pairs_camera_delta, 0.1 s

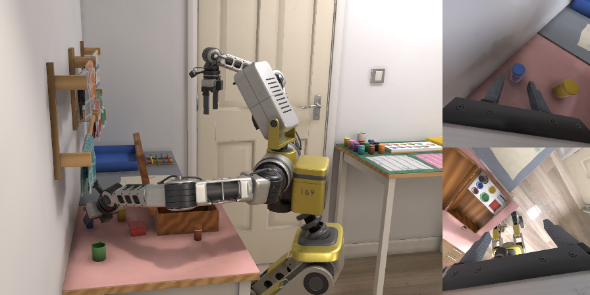R -41 -154 1926, -2 97 25, 27 -24 93, 110. L -441 247 1678, -51 46 72, 76 -14 63, 48. Base. Camera 716, 2 -97 -25

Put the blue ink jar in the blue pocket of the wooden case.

L: position x=-12 y=-2 z=+12 rotation rx=+0.0 ry=-0.1 rz=+0.1 | base forward=+0 left=+0 turn_left=+0.0
